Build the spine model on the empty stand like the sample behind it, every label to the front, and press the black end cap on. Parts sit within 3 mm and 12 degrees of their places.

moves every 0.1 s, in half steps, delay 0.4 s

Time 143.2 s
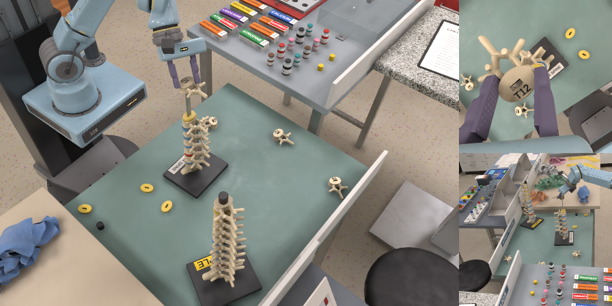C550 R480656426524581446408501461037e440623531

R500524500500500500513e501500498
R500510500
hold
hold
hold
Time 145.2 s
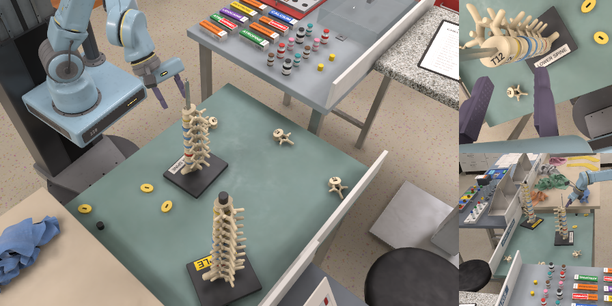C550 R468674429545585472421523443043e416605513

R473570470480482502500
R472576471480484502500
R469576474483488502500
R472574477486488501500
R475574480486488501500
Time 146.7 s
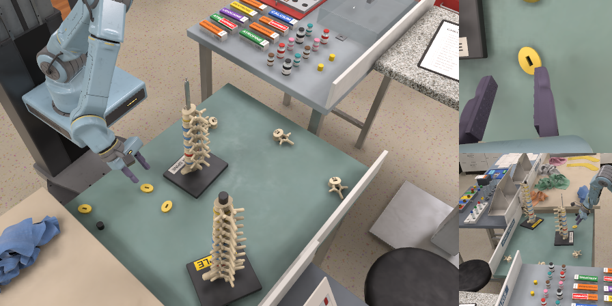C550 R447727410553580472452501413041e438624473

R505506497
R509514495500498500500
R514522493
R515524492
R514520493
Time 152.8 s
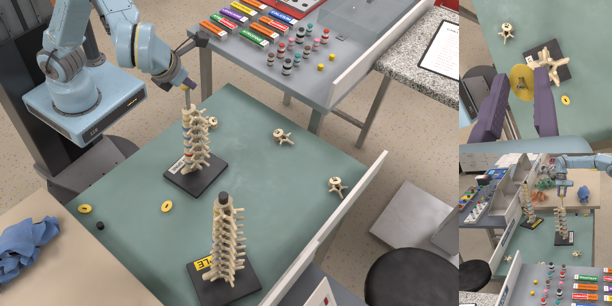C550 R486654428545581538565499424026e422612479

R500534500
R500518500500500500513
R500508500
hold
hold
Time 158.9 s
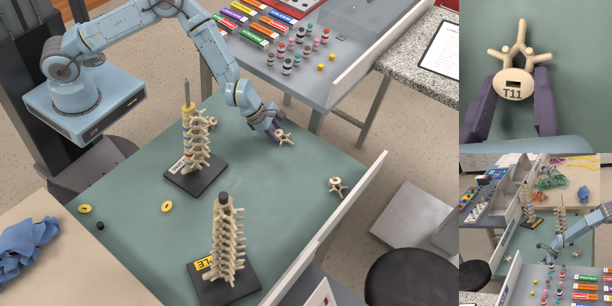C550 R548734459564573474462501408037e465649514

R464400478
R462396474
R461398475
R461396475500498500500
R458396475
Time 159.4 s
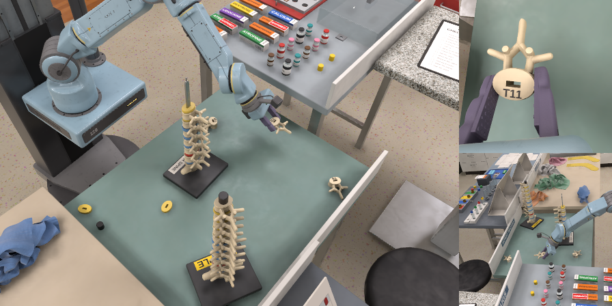C550 R541713455565572475463501407037e454633511

R459400474
R458400475
R456402474500498500500
R456398474
R455402473
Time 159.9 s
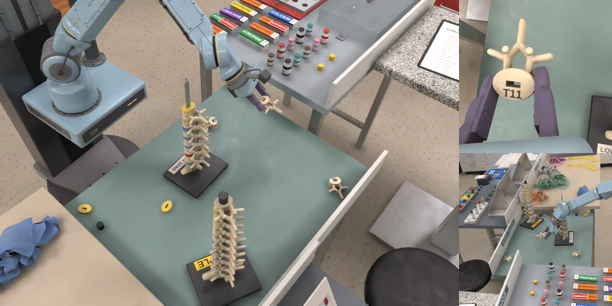C550 R530685448565572476464501407037e440620512

R451404472
R440408469500498500500
R434418466
R423434462
R414450460500502500500
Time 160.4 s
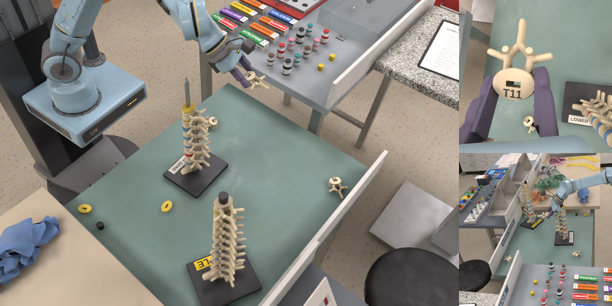C550 R517658441565572476464501407037e427610511

R411468457
R417484459
R432498466
R450506476499502502500
R470512486
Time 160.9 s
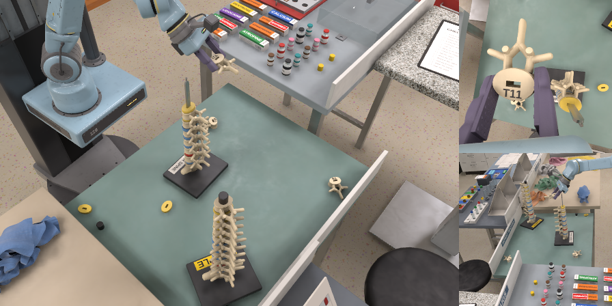C550 R495641431565572476465501406037e410602505

R485512493
R494508498
hold
R500500500
hold
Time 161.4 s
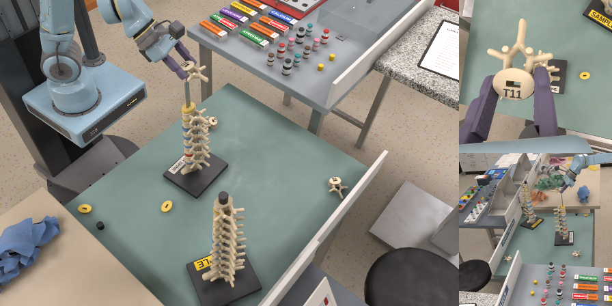C550 R483643425564572475464500407037e401600503

hold
R500504500
R501508498
R501510498
R500510500
R499510502
R500508500
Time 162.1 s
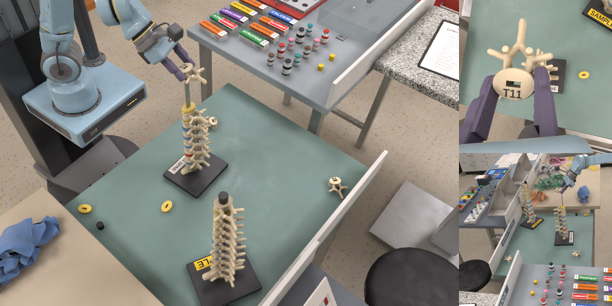C550 R483644425564572475464500407037e401600503

hold
R500502500
hold
hold
R500510500
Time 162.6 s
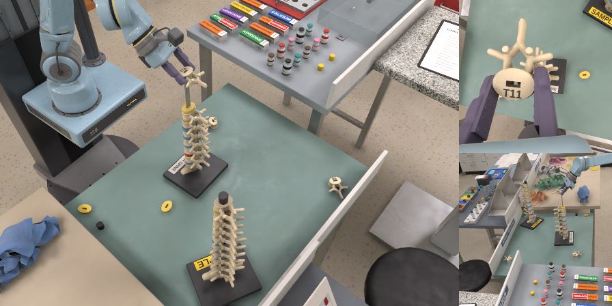C550 R483646425564572475464500407037e402600503

R500522500e512502505
R500534500e515504504
R502546501e514504499
R500558497e515504494
R500564497e516506493
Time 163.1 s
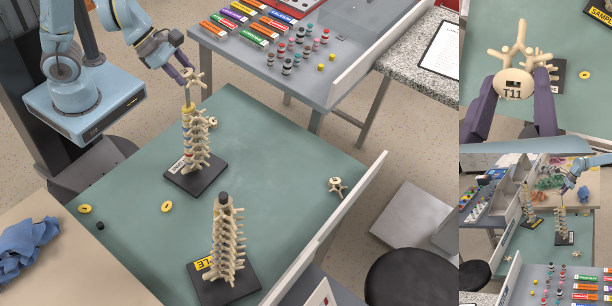C550 R483648425564572475464500407037e403600503

R500558500
R500546500
R500530500
R500518500502500501513
hold
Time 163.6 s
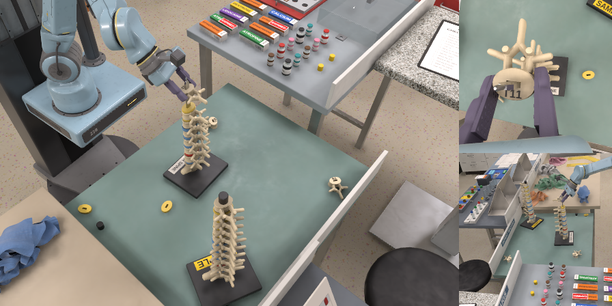C550 R483662425564572475464500407037e407602502

R501502498
R500500500
hold
hold
hold
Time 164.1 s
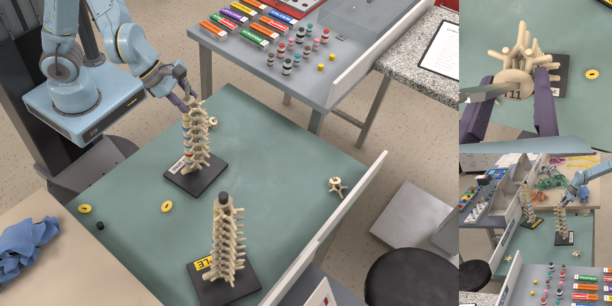C550 R483668425564573475464500407049e409602501

R496494499
R487488500
R479478503
R471474507
R463486503502500504500
R458506494505498507500
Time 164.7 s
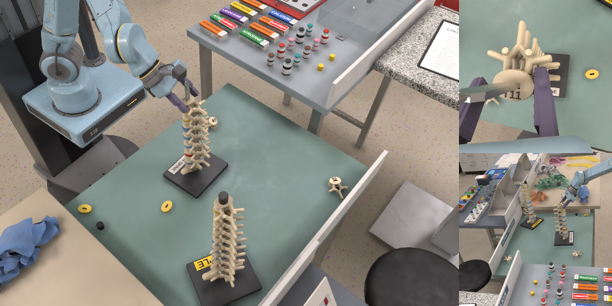C550 R482667424564573475464500407050e407602501

R449534481506498508500
R439556470505500509500
R443574463504502511500
R454584459504502508500
R472594453501504506500
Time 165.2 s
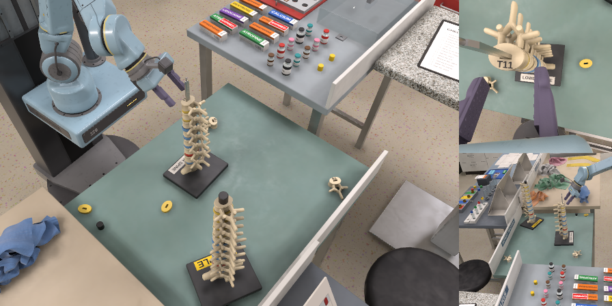C550 R473665424562575477465501406050e400600500

R487598450497506503500
R498600452
R498596452500504500500e574548439
R498598452500504500500e572556435
R500598453498504499500e564560433
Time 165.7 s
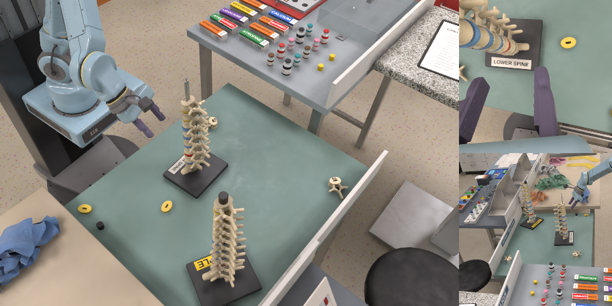C550 R461687413556580478462501407050e415606490

R499592455498504499500e555560434
R501582462
R506564471
R507552480502500501500
R506532487
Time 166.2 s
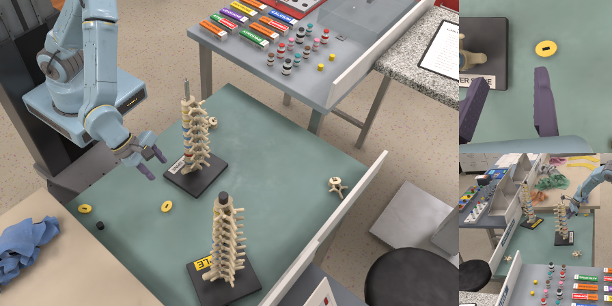C550 R461714400555580475459500409050e433621472

R505518494
R504506498500498500500
hold
R500500500
hold
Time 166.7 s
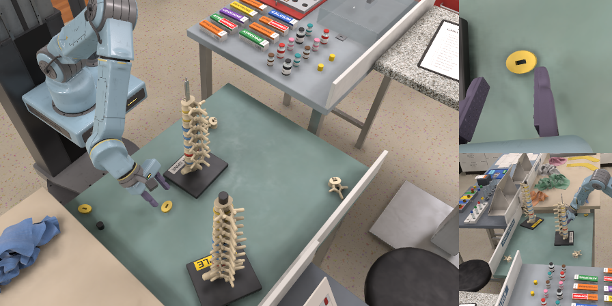C550 R462729393555580475458500409050e439631463

R500502500
R504508498
R509514495
R515522494
R516524493500498500500
R514520493
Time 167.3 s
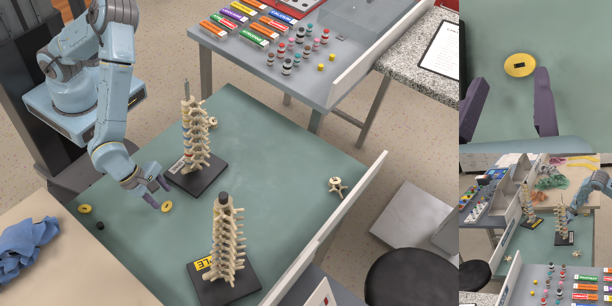C550 R463730393555580476459500409050e439631463

R508512496
hold
hold
R500500500
R500500500500500500460
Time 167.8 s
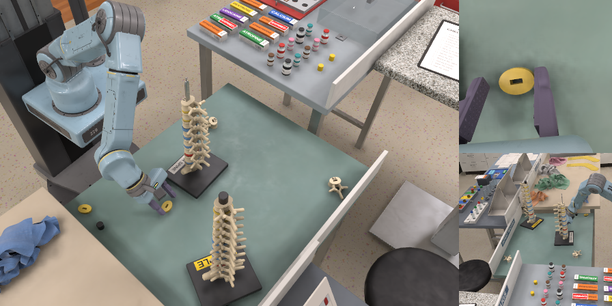C550 R466735391555580476460500408050e442636460

R500500500500500500460
R500500500500500500460
R500500500500500500462
hold
hold
R500494500
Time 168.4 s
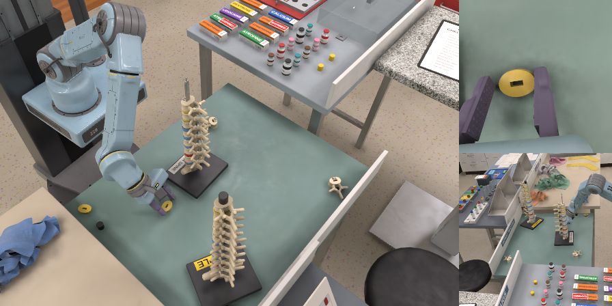C550 R467735392555580476460500408037e443636460

R502482501
R502460504500502500500
R504436508
R506414515
R507402519
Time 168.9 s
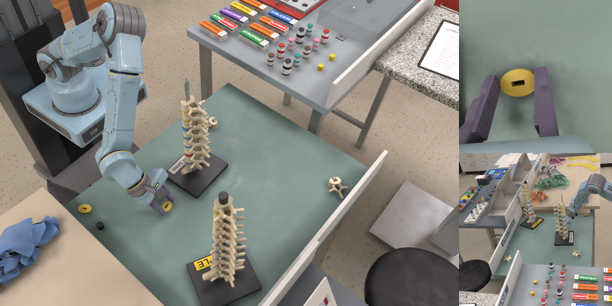C550 R467734392555580476460500408036e442635461

R507398519500502503500e467448558
R509394520e467452561
R510394522e463454557
R510394522e462458552
R510398522500502500500e465466549
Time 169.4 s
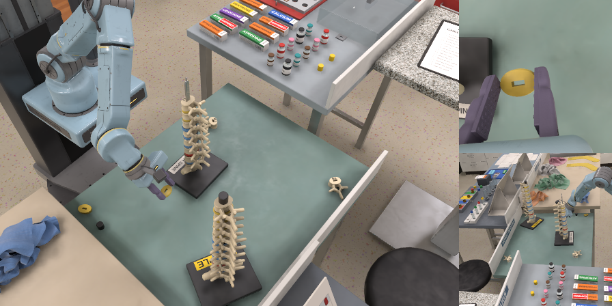C550 R468713395555580476459500409036e434621473

R512398523
R511394525500502500500
R511396525500504500500
R514400524500504500500
R517398527500506500500
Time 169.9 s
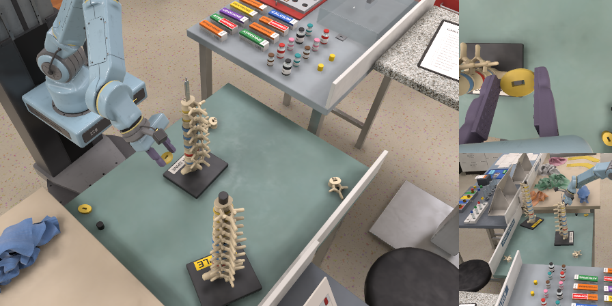C550 R470685401553581475458500409036e424610488

R517402533500508500500
R519404539500508500500
R523422545500510500500
R526446550498514499500
R527472551498514499500
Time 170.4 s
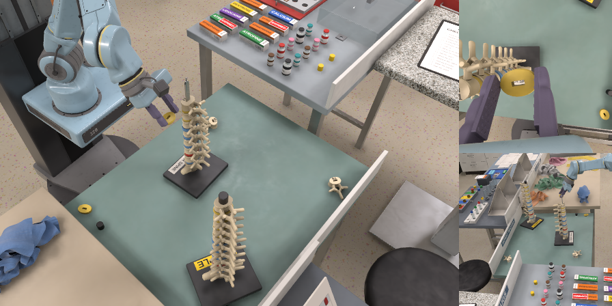C550 R474656409552581473454500411036e415605498

R523498545500512500500e508504543
R516512531500510500500
R509516518500506500500
R503512505
hold
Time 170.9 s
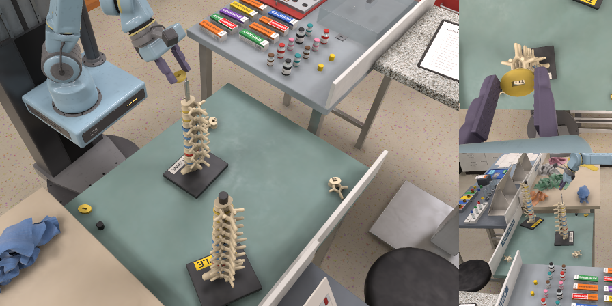C550 R480641422549580467444500417036e413604510

hold
hold
R500504500500502500500
R500508500
R500512500
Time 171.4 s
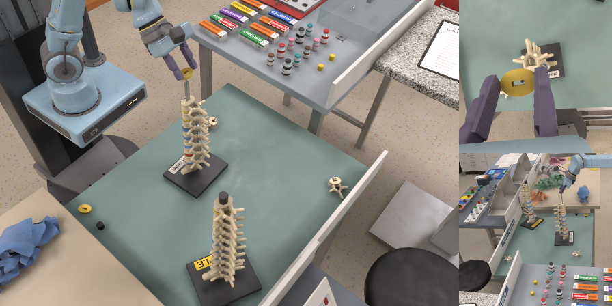C550 R482643425548581465441500419036e414604512

R498512499
R500510500
R500508500
R500506500
hold
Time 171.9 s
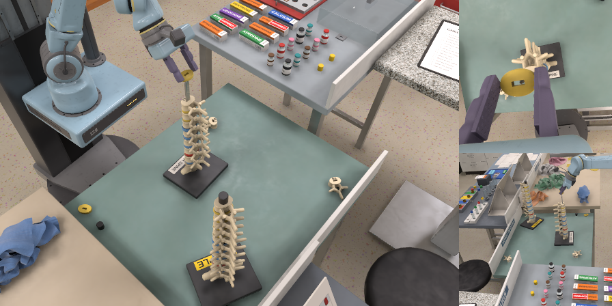C550 R482646425548581465440500420036e415605513

hold
R500512500
R500526500
R500540500
R500548500
